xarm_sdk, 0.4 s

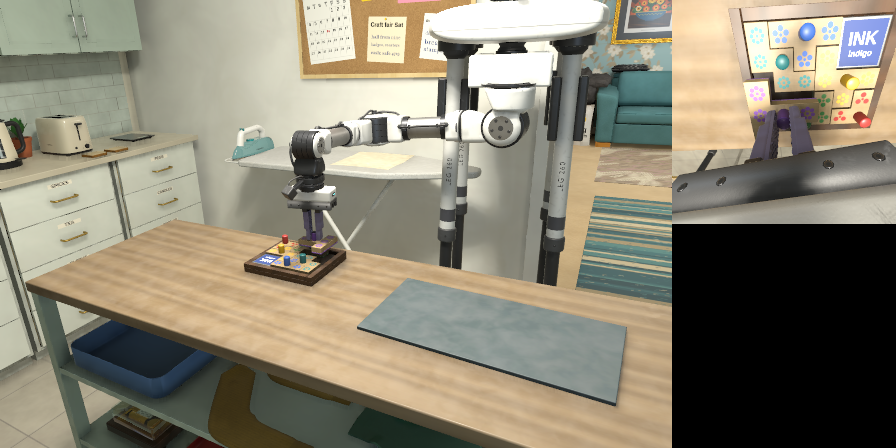R 573 -416 82, -1 1 -100, 2 -100 -1, 15. Base. Camera 1597 47 518, -87 -34 -34, -35 94 -5
arm.set_servo_cartesian([572.9, -415.9, 81.5, -179.6, 0.4, 1.4])
arm.set_gripper_position(114)
base.move(0.0, 0.0, 0.0)

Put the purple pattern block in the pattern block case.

arm.set_servo_cartesian([573.6, -415.4, 51.4, -179.6, 0.4, 0.9])
arm.set_gripper_position(0)
base.move(-0.2, -0.1, 0.0)
